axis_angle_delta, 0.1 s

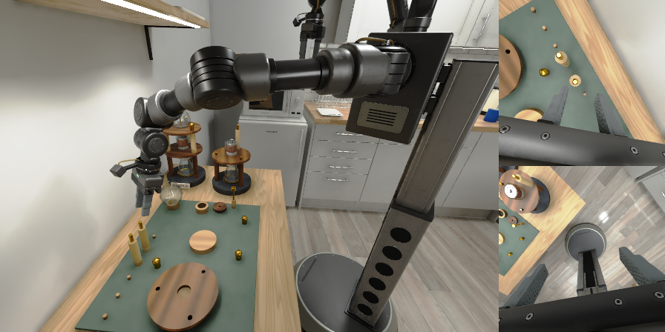R 385 -37 1327, 0 0 -100, 0 -100 0, 110. L 535 665 924, 5 29 -96, 98 -18 0, 42. Base. Camera -37 895 1361, 53 -71 -47, -79 -61 3

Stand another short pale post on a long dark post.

right position: 0.0 0.0 0.0
left position: -0.9 2.1 -0.7; rotation: 0.70 -0.72 -0.05 0.2
base: 0.0 0.0 0.0
